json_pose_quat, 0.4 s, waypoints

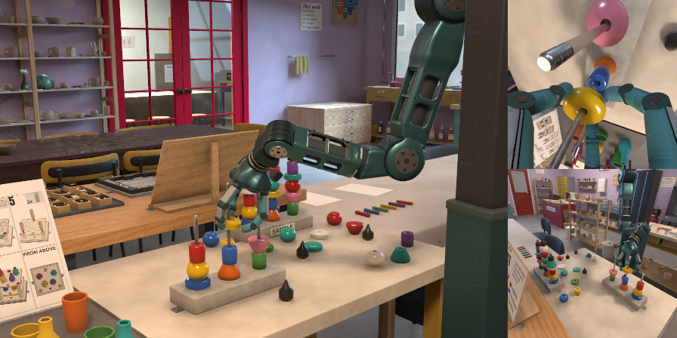R 314 383 172, 22 28 -93, -97 17 -18, 53, tips 0 -37 153, 24 14 150, -35 20 153. Base. Camera -886 930 549, 88 -44 -19, -45 -89 -1
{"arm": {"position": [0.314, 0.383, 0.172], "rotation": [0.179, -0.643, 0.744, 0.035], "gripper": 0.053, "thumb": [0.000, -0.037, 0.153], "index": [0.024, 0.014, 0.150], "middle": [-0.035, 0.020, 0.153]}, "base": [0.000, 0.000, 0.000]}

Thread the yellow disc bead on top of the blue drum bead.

{"arm": {"position": [0.314, 0.384, 0.126], "rotation": [0.180, -0.643, 0.744, 0.035], "gripper": 0.038, "thumb": [0.000, -0.028, 0.150], "middle": [-0.027, 0.012, 0.150]}}
